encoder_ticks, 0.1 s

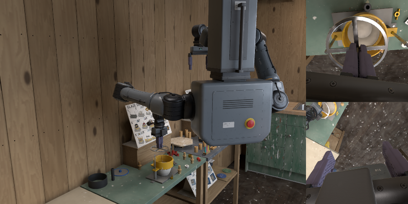R joints 157 0 -141 69 81 104 -63, 392 5 693, 0 0 -100, 0 -100 0, 94. L joints 101 43 -115 108 -72 2 2, 460 237 203, 0 0 -100, 48 -88 0, 7. Torso joints 756. Base. Camera -1065 506 774, 97 -15 -18, -16 -99 -2
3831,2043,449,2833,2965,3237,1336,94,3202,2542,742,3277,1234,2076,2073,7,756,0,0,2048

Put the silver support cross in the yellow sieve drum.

3831,2044,449,2832,2963,3237,1335,94,3153,2495,731,3236,1275,2046,2080,0,756,0,0,2048
